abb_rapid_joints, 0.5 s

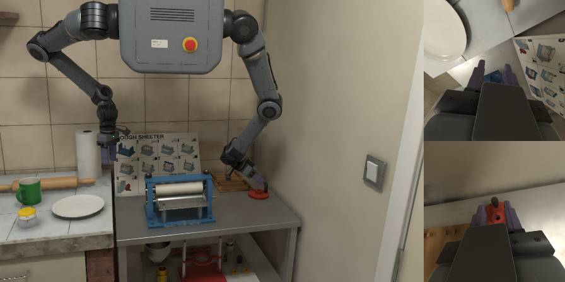R joints 12 31 -70 60 23 -78 124, 330 -443 73, 10 -78 -62, -99 -13 0, 39. L joints 70 48 -128 113 -42 -31 -155, 272 254 204, 0 0 -100, 86 -52 1, 39. Torso joints 764. Base. Camera -1299 46 761, 95 -14 -29, -14 -99 4
T_ROB_R: MoveAbsJ [12.5,31.4,-70.0,59.7,23.1,-78.2,124.0], vmax, fine, tool0;
T_ROB_R: g_MoveTo 39.1;
T_ROB_L: MoveAbsJ [70.2,48.1,-128.4,113.1,-42.2,-31.0,-155.4], vmax, fine, tool0;
T_ROB_L: g_MoveTo 38.7;
Set_torso [764.4];
Set_base [0.0,0.0,0.0];

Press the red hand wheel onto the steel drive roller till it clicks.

T_ROB_R: MoveAbsJ [13.1,24.9,-69.0,47.0,21.6,-71.2,125.8], vmax, fine, tool0;
T_ROB_R: g_MoveTo 55.1;
T_ROB_L: MoveAbsJ [70.2,48.1,-128.4,113.1,-42.3,-31.0,-155.3], vmax, fine, tool0;
